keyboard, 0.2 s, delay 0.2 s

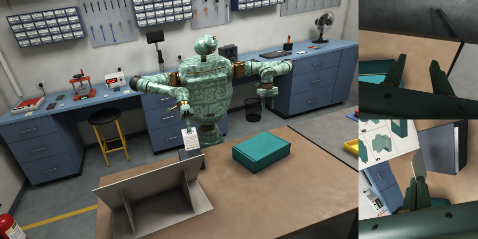R -29 590 992, 11 70 -70, -12 71 69, 0. L 458 633 1214, 1 98 -20, 99 2 14, 43. Base. Camera 785, -6 47 88, 99 14 0

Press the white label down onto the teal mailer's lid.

R> d43 s6 q3 x1 L> a6 f2 s28 i1 q2 j4 x10
